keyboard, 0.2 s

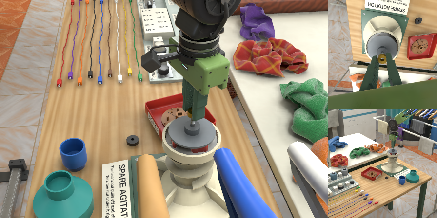R 58 438 517, 0 100 0, -50 0 87, 20. Camera 665, 1 64 77, 100 -1 0

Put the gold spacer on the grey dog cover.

> f5 x3
